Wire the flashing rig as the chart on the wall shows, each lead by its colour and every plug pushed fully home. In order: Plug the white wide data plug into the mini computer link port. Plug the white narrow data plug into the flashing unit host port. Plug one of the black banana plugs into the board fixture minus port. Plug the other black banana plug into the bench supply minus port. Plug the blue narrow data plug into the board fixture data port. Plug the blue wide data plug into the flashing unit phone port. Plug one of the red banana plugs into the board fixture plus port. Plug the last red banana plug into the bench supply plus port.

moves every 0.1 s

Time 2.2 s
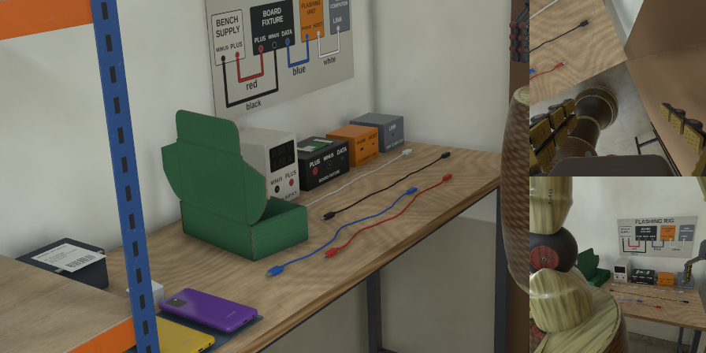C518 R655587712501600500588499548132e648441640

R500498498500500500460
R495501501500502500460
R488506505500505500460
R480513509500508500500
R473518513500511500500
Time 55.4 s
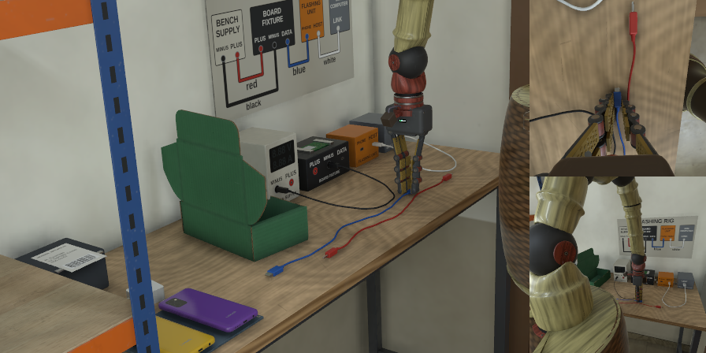C518 R573647682500600499578499438013e593479655

hold
hold
hold
hold
R501493500500496501500
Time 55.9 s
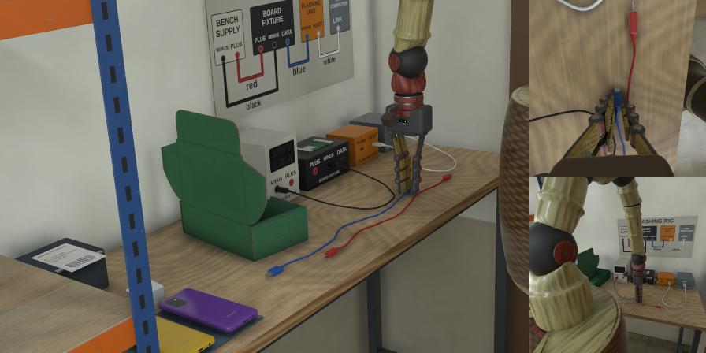C518 R573647682499600499579500438012e593479655

R502487500500491501500
R502482502500486500500
R503480503500484500500
R503480508500482500500
R504482514500482500500
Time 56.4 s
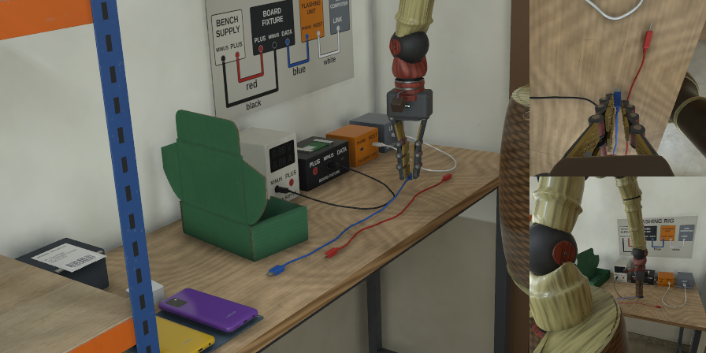C518 R573638684499600499592500462012e596473652

R505487519500481500500
R504492522500481500500
R500495521500481500500
R495496521500481500500
R491496519501481500500
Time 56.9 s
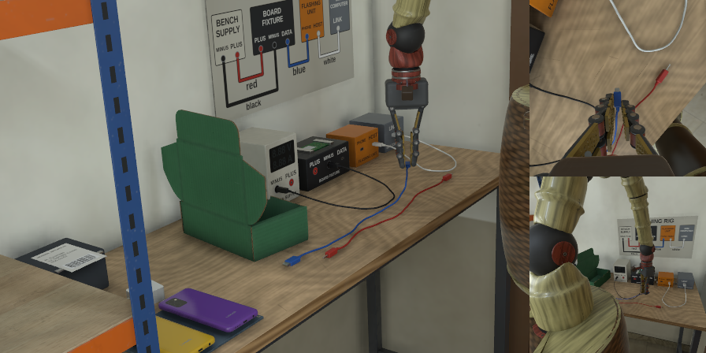C518 R573636696500600498600500495012e598472655

R487496518501481500500
R485497516501482500500
R484497515500482500500
R483497515500481501500
R483497514500481501500
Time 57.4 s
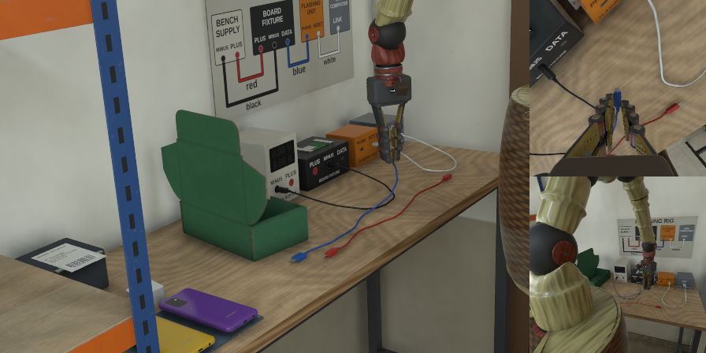C518 R565635704501600498596500528012e595476658

R482497513501481501500
R482498513501481501500
R482499513500481500500
R483501513500481500500
R483501514500481501500
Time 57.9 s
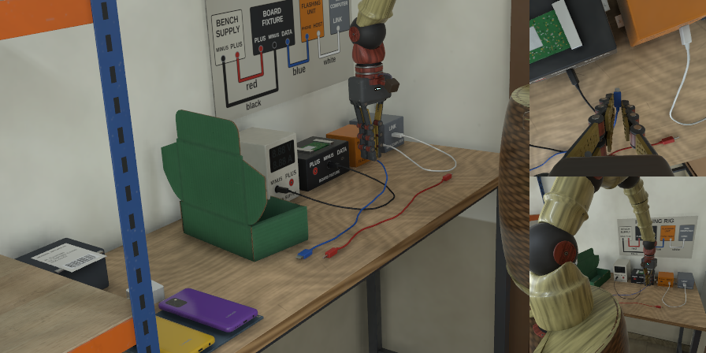C518 R555635712501600499581500559012e590481660

R484502513500482501500
R485502512501484501500
R487503509501485501500
R491502507501489501500
R494500505500492500500
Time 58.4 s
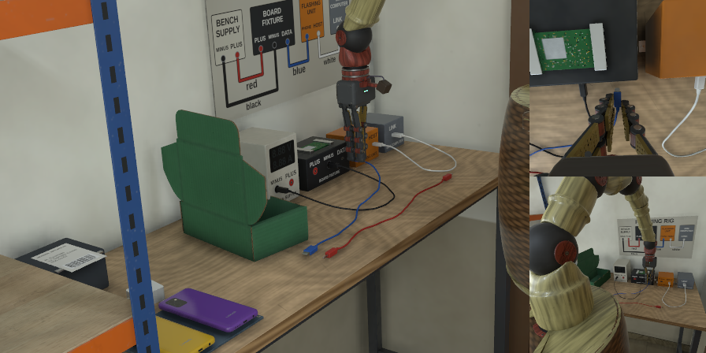C518 R548637717501600499563500577012e587486662

hold
R500499500
hold
hold
R501498500
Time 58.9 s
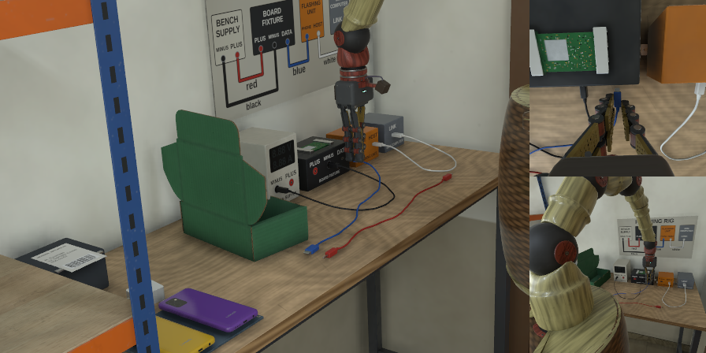C518 R548638718501600499562500579012e586487662

R500498501500499500500
R499499501
R498499501
R497499502
R497498503
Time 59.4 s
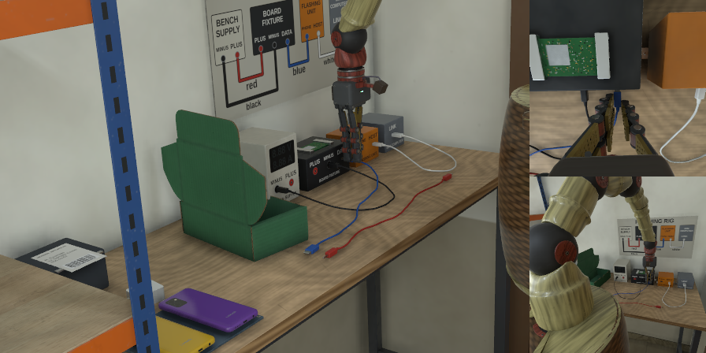C518 R546638719501600499561500579012e586488663

R497498503
R498497502
R498497502
R497497503501500501500
R496497504
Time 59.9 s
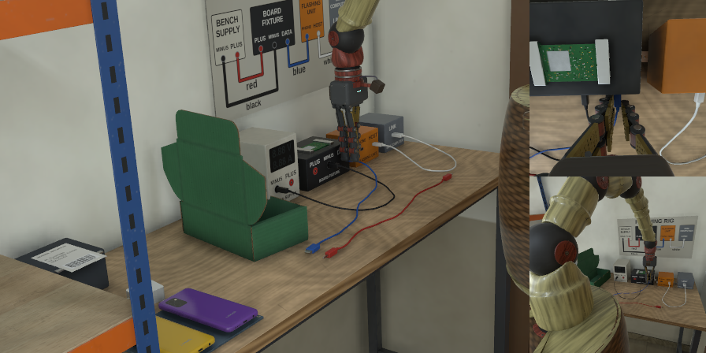C518 R545638720502600499561500579012e585489663

R495496505
R493495506
R492495507
R492494507
hold
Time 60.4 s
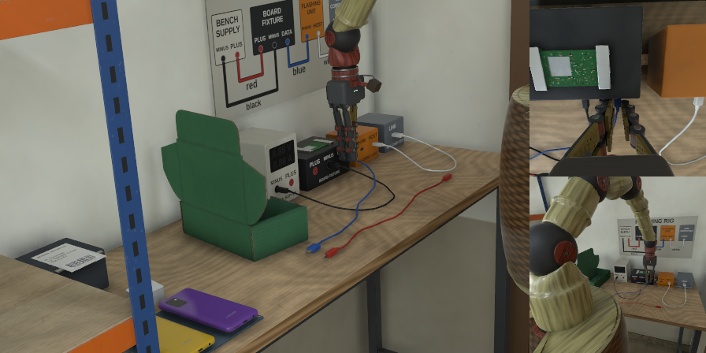C518 R544638721503600498561500579012e584491664

hold
R496495505
R497496504
R498497502
R500497501
R501498500
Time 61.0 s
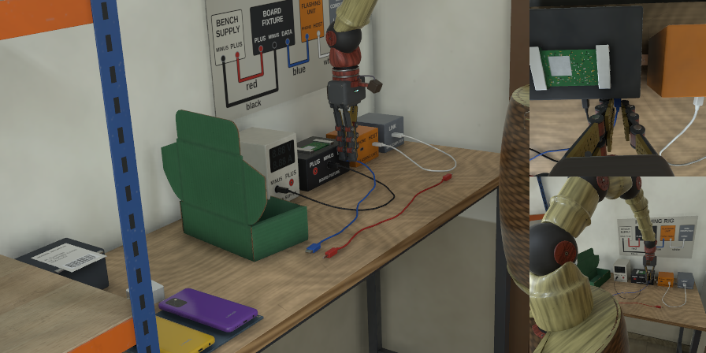C518 R544638720502600499561500579012e584490663

R502499500
R502499499
hold
hold
R502498499500500500518
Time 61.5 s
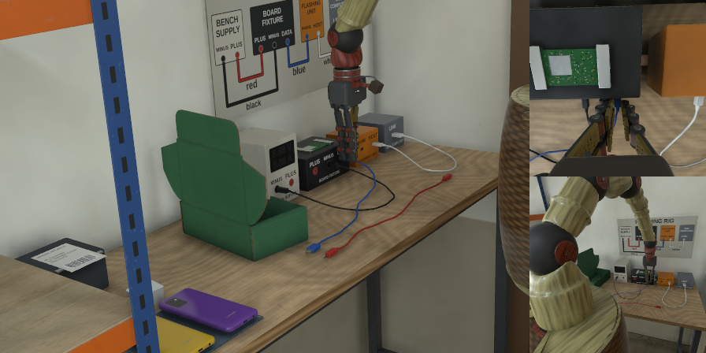C518 R544638720501600500561500579012e585490663

hold
hold
hold
hold
hold
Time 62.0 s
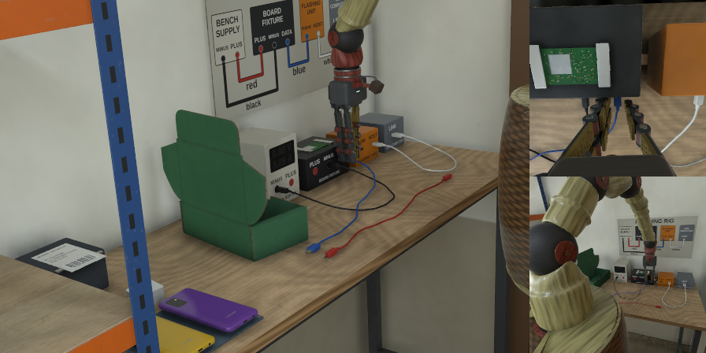C518 R544638720501600500561500579028e585489663

hold
hold
R503495499500498500500
R506484495500494500500
R507474487500490500500
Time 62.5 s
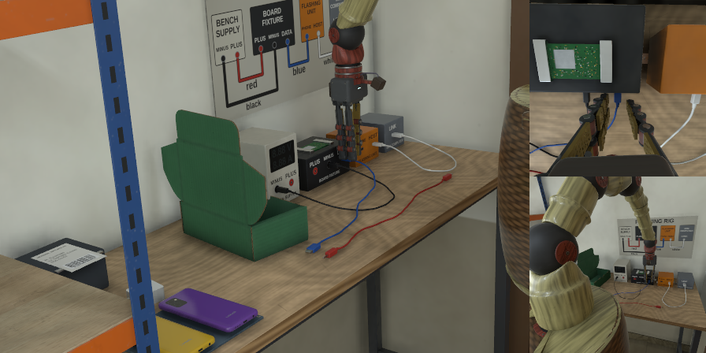C518 R545634719501600500556500583030e585487662

R505469474500485500500
R502473462499482500500
R495482453499481500500
R490491450500481500500
R488497447500480500500
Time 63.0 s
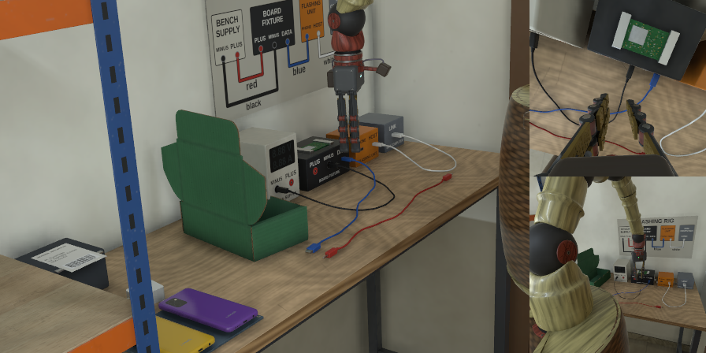C518 R542625698501600501527499596030e585473650

R487498448499480500500
R488498448499480500500
R488498448499480500500
R487498448499480500500
R488498447499480500500
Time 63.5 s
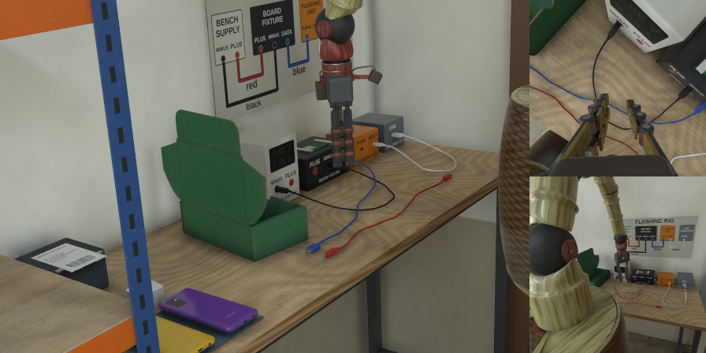C518 R534625671501600500492500600030e579468636

R487498448499480500500
R487498448499480500500
R488499448499480500500
R488499448499480501500
R487498448499480501500
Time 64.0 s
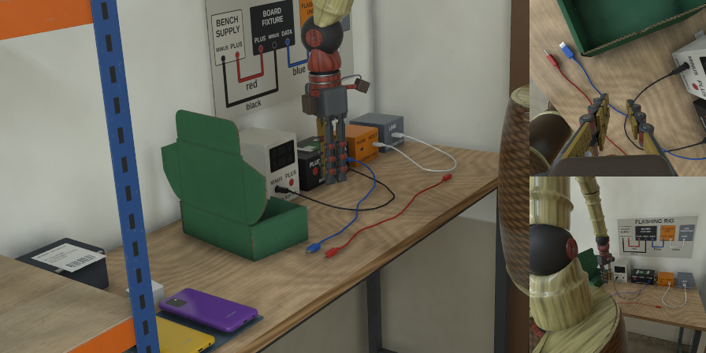C518 R526625644501600501457500590030e573465621

R487498448499480501500
R488500448499480500500
R488504449499481500500
R488513452499481500500
R490523460499481501500
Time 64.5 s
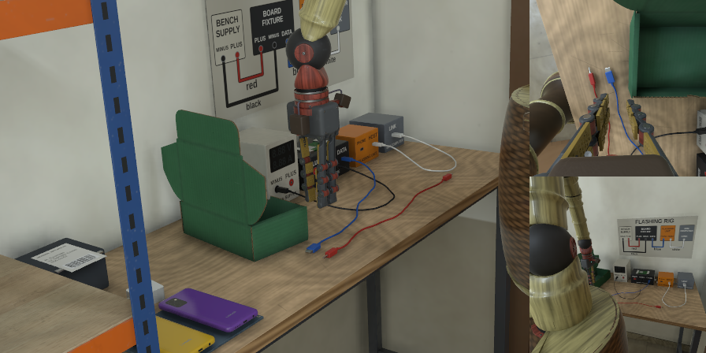C518 R518629619501600501428500570030e567466606

R495532474499482501500
R497533487499485501500
R500527495499489501500
R501518499500493501500
hold
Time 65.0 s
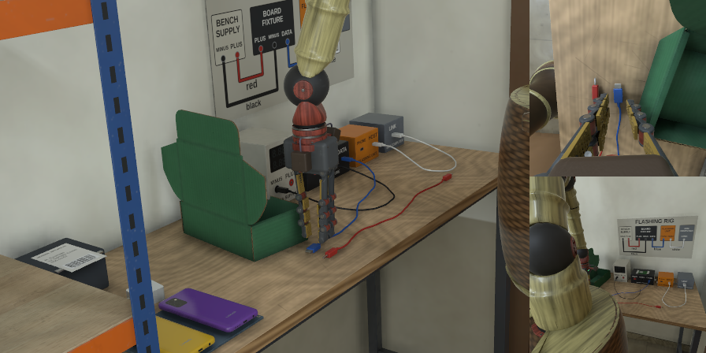C518 R516643614501600501415500553030e559478603

hold
R501498499
hold
R501499500
hold
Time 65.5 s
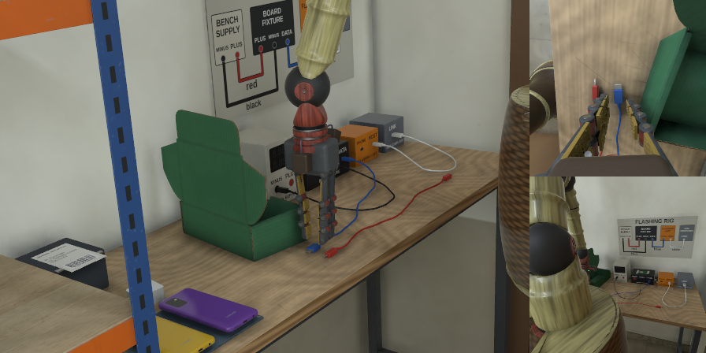C518 R516643613500600501415500553030e558478603

R501498501
R501498501
hold
hold
R501499499
R501501499
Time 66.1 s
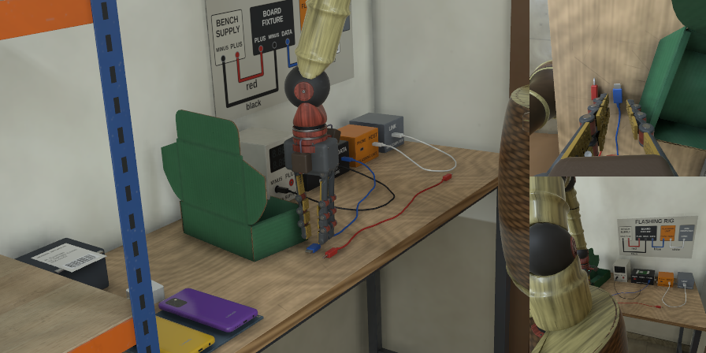C518 R516643614500600501415500553030e558478603

R501503498
R501505499499499500500
R501505499
R501504500500500500500
R501503499
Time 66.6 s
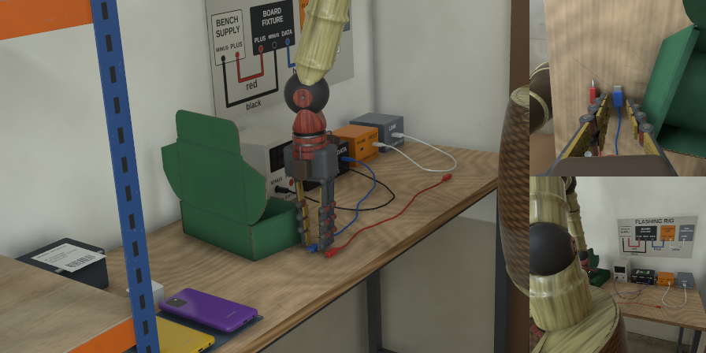C518 R516646613501600500415500553030e557481603

R502503499
R502503500
R501502500
R501501500
R501498500
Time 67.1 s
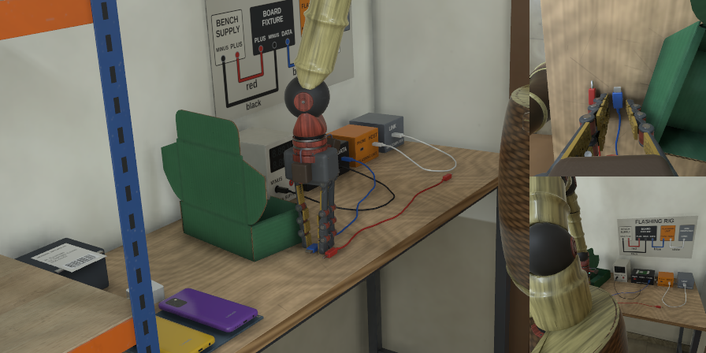C518 R516648613501600501415500553030e556482603

hold
hold
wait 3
R502498499500500500470
hold
hold
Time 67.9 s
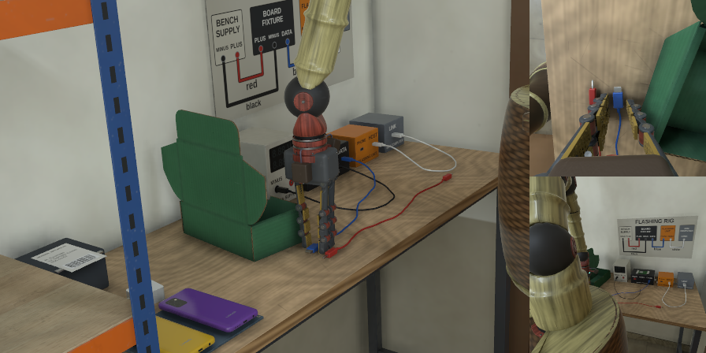C518 R516648613501600500415500553030e556482603

hold
hold
hold
R501499500
hold
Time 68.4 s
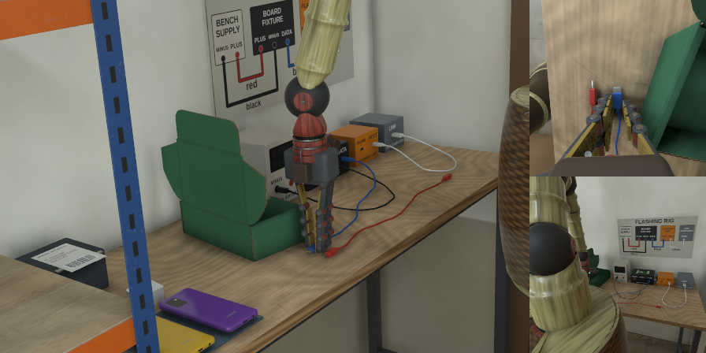C518 R516648613501600500415501552016e556482603

hold
hold
R501486500500504501500
R501472501500509501500
R504459508500513500500
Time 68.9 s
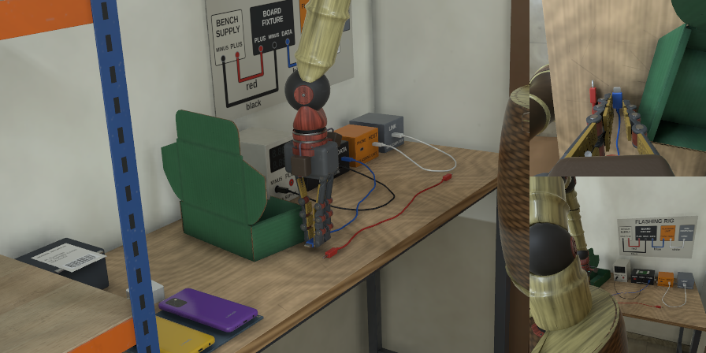C518 R516643614500600500418500557016e559478603

R508456517500515499500
R512463532500517499500
R516475544500518499500
R518487552500519499500
R519494555500519500500
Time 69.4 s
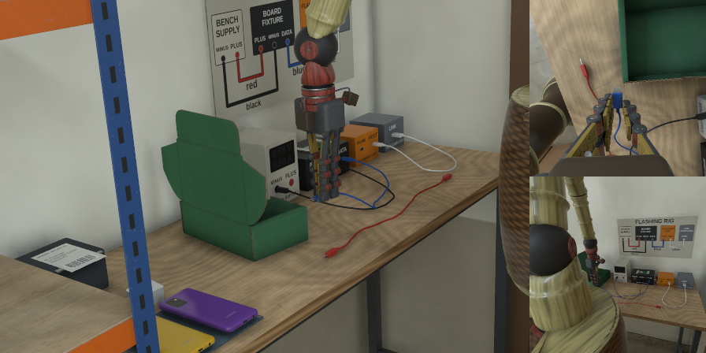C518 R521628628500600500436500577016e569466612

R520499555501519500500
R520499554501519499500
R520499553501519499500
R520499554501518500500
R520499555501518500500
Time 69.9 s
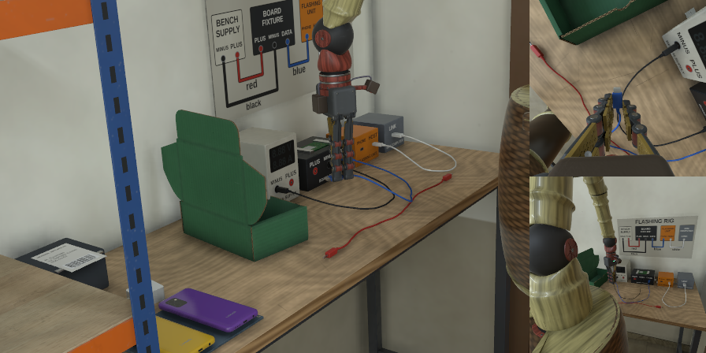C518 R533628658500600499468501595016e576467629

R519498555501518500500
R520499554501519499500
R519499554501519499500
R519499555501519500500
R520499555501518500500
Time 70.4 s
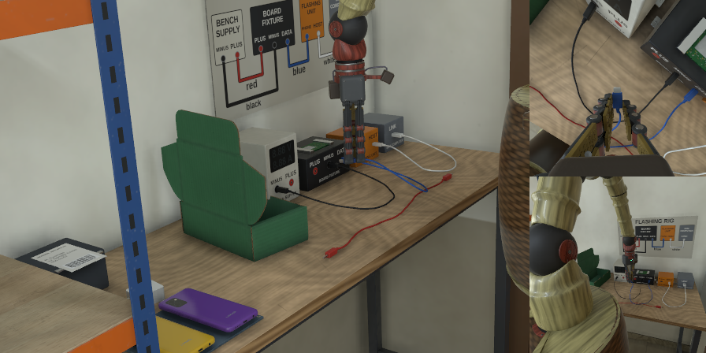C518 R543628686500600499501501600016e584471644

R520498555501518500500
R520498554501518499500
R519499554501519499500
R519499554501519500500
R519501554501518500500
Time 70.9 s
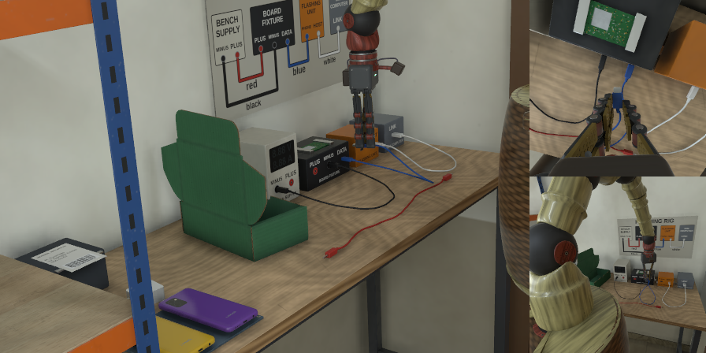C518 R554628715501600499534501594016e591477659

R519504552501518500500
R516513544501517500500
R512520533501515500500
R507523518501511500500
R503518506501507500500
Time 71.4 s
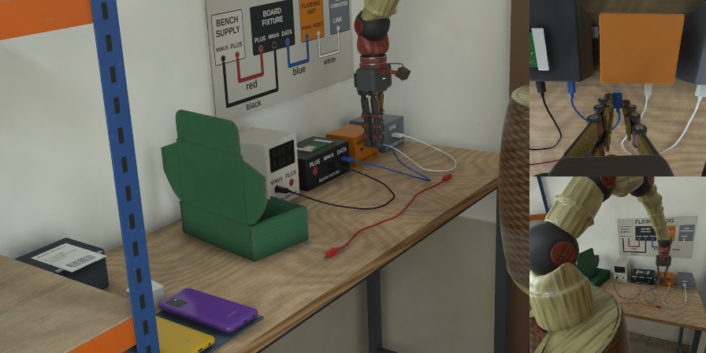C518 R561635735501600498559501581016e596490670

R501510499
R501502498501501500500
hold
hold
hold
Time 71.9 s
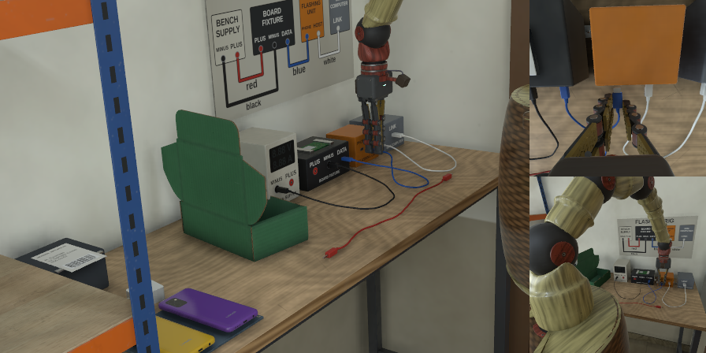C518 R562638735501600499561500579016e595492671

hold
R501499499
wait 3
R501498499
R500498500500501501500
R499498500
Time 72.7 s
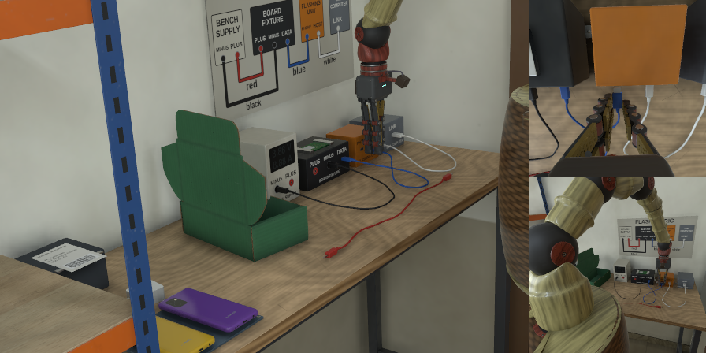C518 R561639735501600499562500579016e595492671

R498498502
R497499502
R497499503
R497498503
R496497503
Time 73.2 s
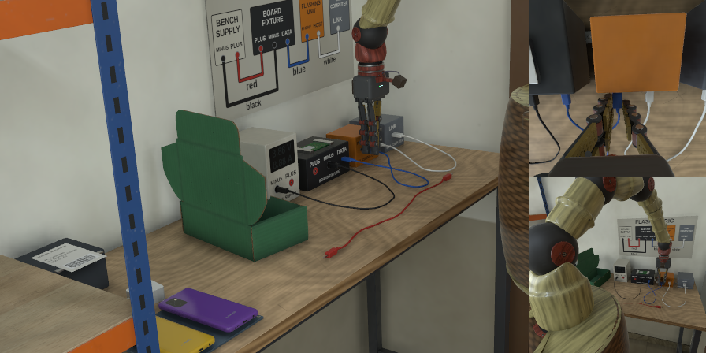C518 R559639736500600499562501579016e594493672

R497497502
R496497503
R495496504
R494496506
R492495507
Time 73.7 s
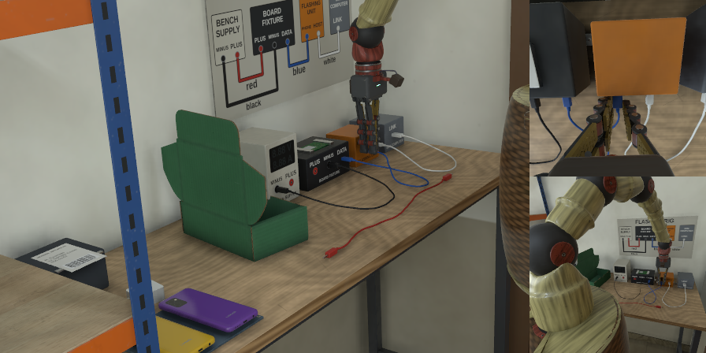C518 R558639737501600498562501578016e593495672

R492495507
R491494507
R493494505
hold
R495495504
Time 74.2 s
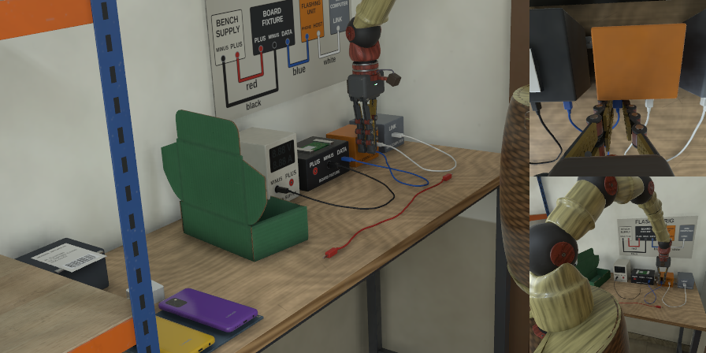C518 R558638737502600497562501579016e593496673

R496496503
R498497502
R499497501
R500498500
R501498499
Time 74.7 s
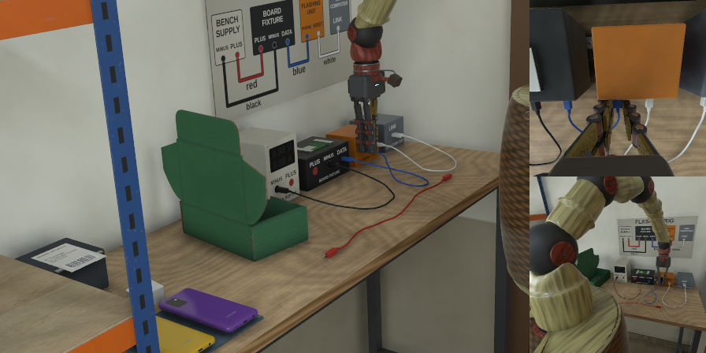C518 R558639737501600498562501579016e593495672

hold
R501498499
hold
hold
R501498499501500500512
hold
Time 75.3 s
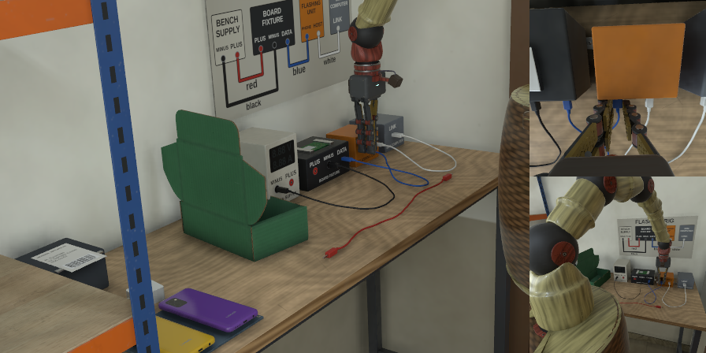C518 R558639737501600500562500579016e593494672

hold
hold
hold
hold
R504497498500503500500
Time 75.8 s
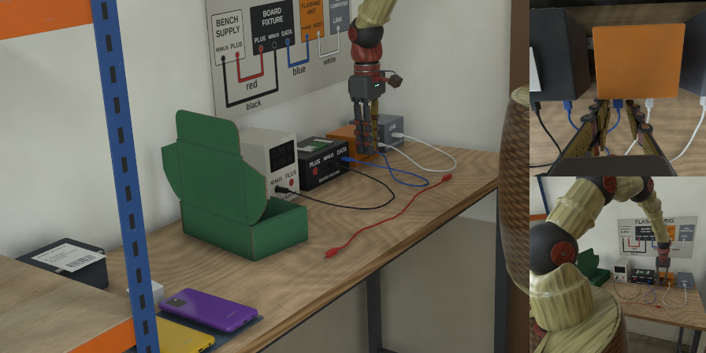C518 R558639737501600500562500579028e593494672

R507495495500507500500
R512493492500511500500
R516491489500514501500
R518490487500517500496
R519490485499518500500
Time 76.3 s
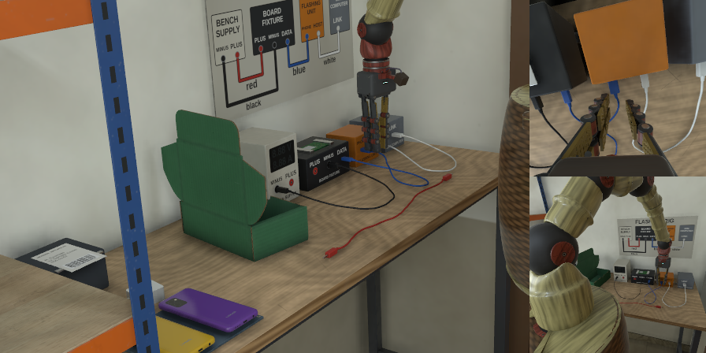C518 R563636733500600500577500564028e596488669

R520492484499518500500
R520494484499519500500
R520495484500519500500
R520495483500519499500
R520497482500519499500
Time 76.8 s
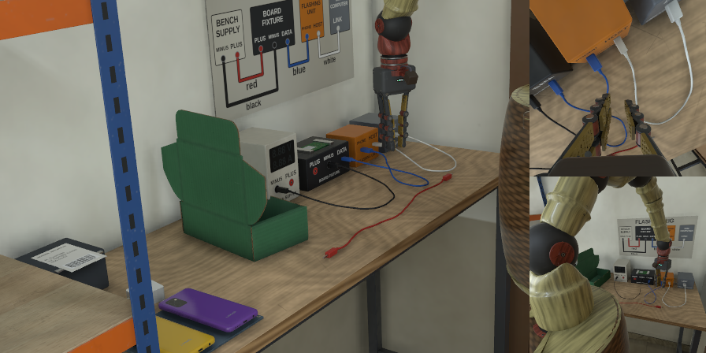C518 R573633724500600500594500535024e601480666

R519498483499519500500
R520499483499518500500
R519499484500518500500
R519500482500519500500
R519501482500519500500
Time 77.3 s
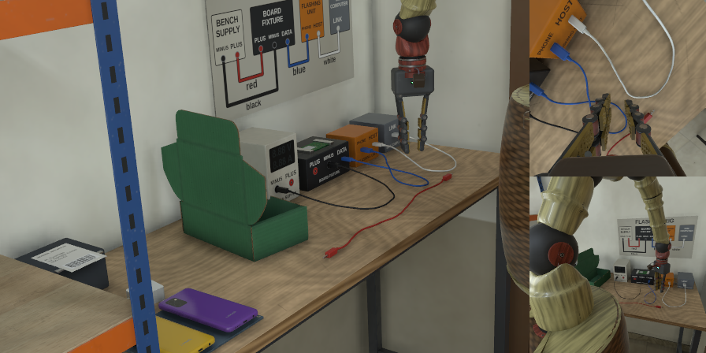C518 R582633715500600500600500502024e606476663

R519501482499519499500
R519502482499519499500
R519503483500518500500
R519503483500518500500
R519505482500519500500
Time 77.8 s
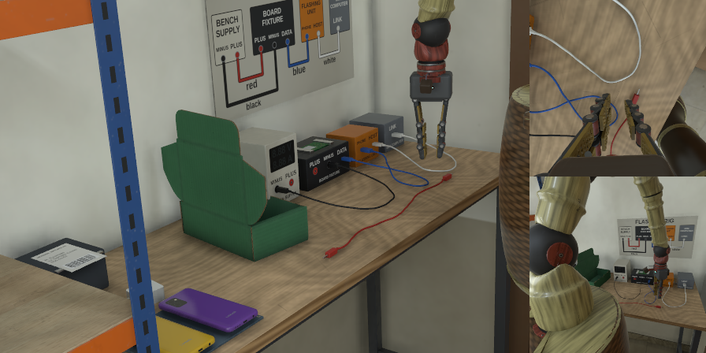C518 R591635706500600500595500469024e610473661

R517507484500519500500
R515510486500518500500
R511513489500516500500
R507512494500512500500
R503510497500509499500
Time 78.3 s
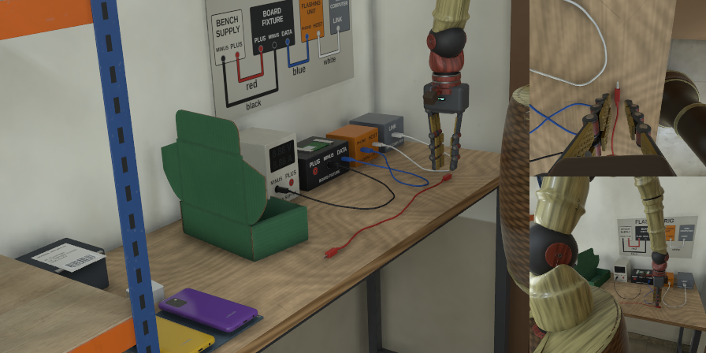C518 R597641700499600500582501442024e612475662

R501506499500506500500
hold
hold
hold
hold
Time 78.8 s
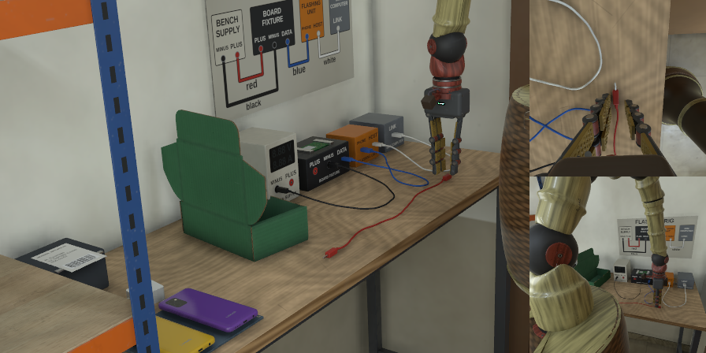C518 R597643700499600500579500438024e611477663

hold
R500501500
R500503500
R500504500
R500504500
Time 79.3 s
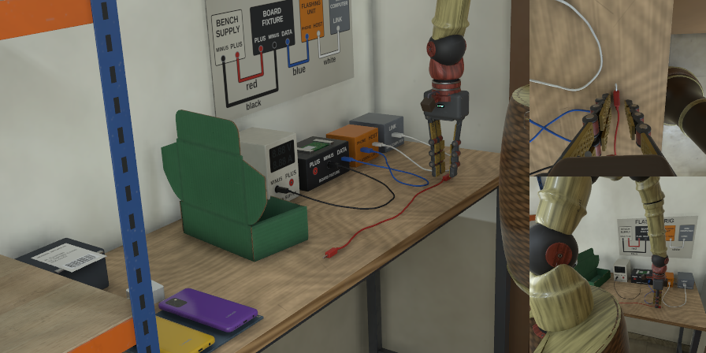C518 R597645700499600500579500438024e611478664

R500505499
R501505499
R501504500
R501502500500500500500
R501502499
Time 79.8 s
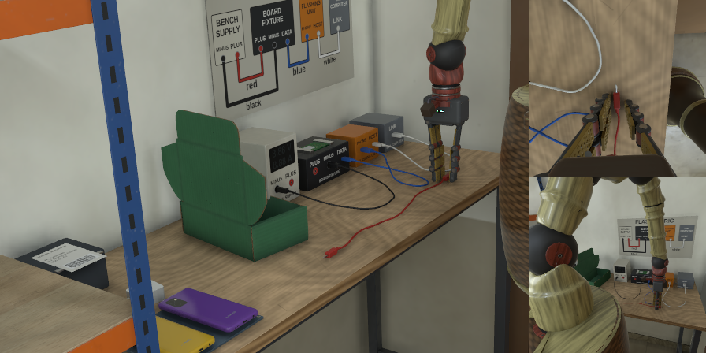C518 R596648700500600500579500438024e610480665

R500501499
R500501500
R501499499
hold
hold
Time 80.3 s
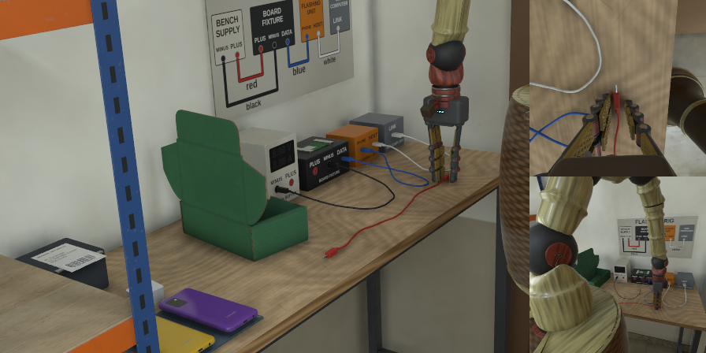C518 R596648700500600500579500438024e610481665

hold
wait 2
R500499500500500500490
R500499500500500500490
R501499500500500500490
hold
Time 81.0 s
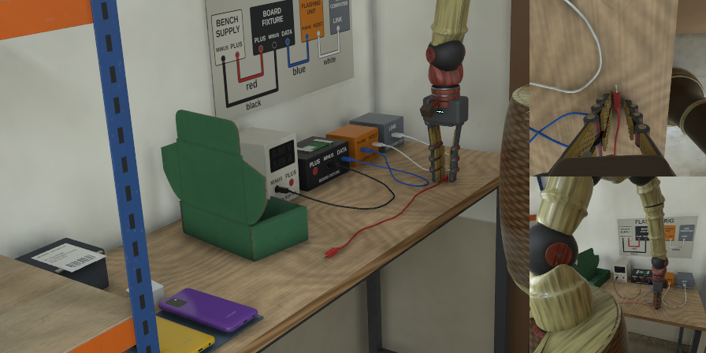C518 R596648700500600500579500438019e610481665

R501498499500500500478
hold
hold
hold
hold
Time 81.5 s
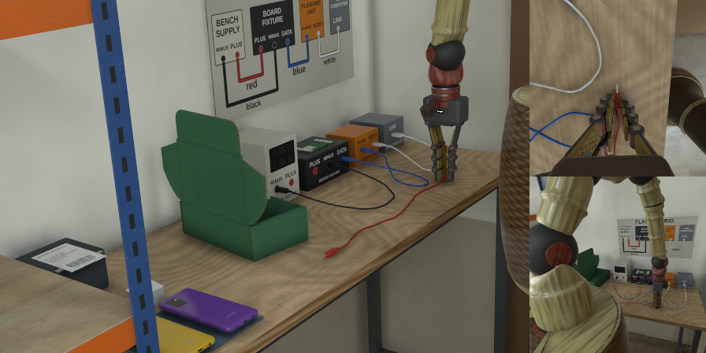C518 R596648700500600500579500438010e610481665

hold
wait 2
R501492500500496500500
R500484499500491500500
R496476499500487500500
R492474498500484500500
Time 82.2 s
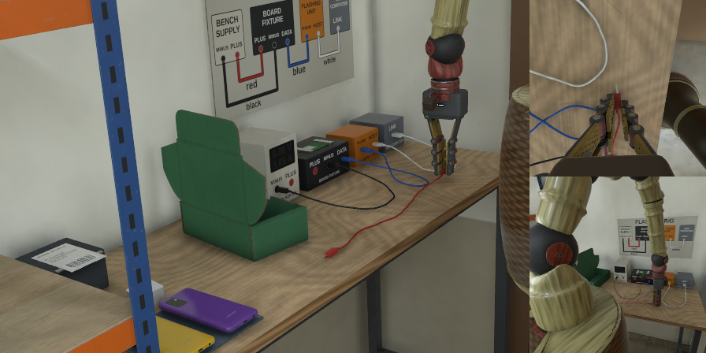C518 R596643700500600500585500447010e611476662

R485476497500482500500
R477481497500481500500
R472486496499481500500
R470491497499482500500
R470495496500482501500
